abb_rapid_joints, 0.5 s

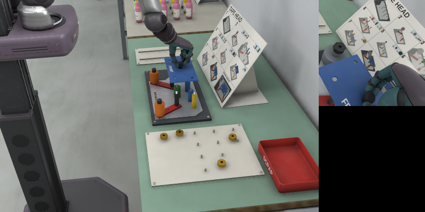R joints -22 57 -18 112 -41 -33 33, 523 100 148, 0 -1 -100, 89 45 0, 16, tips 15 31 124, 24 62 125, 6 62 125, -10 42 56, -22 42 51. Torso joints 907. Base. Camera 330 -1174 845, 7 82 -57, 99 -11 -3
MoveAbsJ [-21.9,57.4,-18.4,111.6,-40.8,-33.1,33.4], vmax, fine, tool0;
g_MoveTo 15.7;
Set_thumb [14.8,31.4,124.0];
Set_index [23.6,62.1,125.1];
Set_middle [6.1,62.1,124.6];
Set_ring [-10.1,42.5,56.2];
Set_little [-21.8,41.7,51.3];
Set_torso [907.4];
Set_base [0.0,0.0,0.0];

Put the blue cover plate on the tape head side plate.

MoveAbsJ [-18.4,62.8,-19.9,109.2,-42.3,-37.5,32.6], vmax, fine, tool0;
g_MoveTo 1.3;
Set_thumb [16.8,49.3,118.2];
Set_index [21.9,52.7,122.2];
Set_middle [5.9,53.6,121.0];
Set_ring [-10.6,42.0,56.7];
Set_little [-21.1,40.8,51.9];
Set_base [-0.1,-0.1,0.0];
